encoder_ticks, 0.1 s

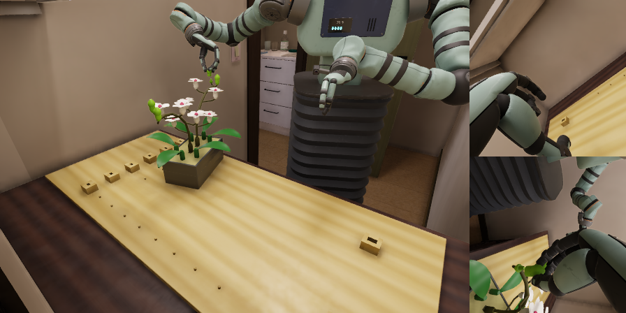R joints -53 42 61 126 155 -108 -73, 132 -452 306, 50 2 -87, 7 100 7, 7, tips 13 29 104, 20 52 105, 5 45 104. L joints 46 12 -69 117 20 -107 105, 382 -100 258, 44 -20 -88, -84 24 -48, 39, tips 13 -4 96, 13 -75 97, 5 -36 62. Torso joints 391. Base. Camera 1007 -193 474, -85 -17 -49, -19 98 -3
1448,2531,2742,3476,3812,816,1213,7,13,29,104,20,52,105,5,45,104,2566,2189,1267,3374,2273,831,3248,39,13,-4,96,13,-75,97,5,-36,62,391,0,0,2048

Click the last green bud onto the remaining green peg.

1452,2514,2741,3492,3800,820,1209,0,15,34,102,19,45,103,5,44,104,2566,2189,1267,3374,2273,831,3248,39,13,-5,96,13,-74,97,5,-36,62,391,0,0,2048
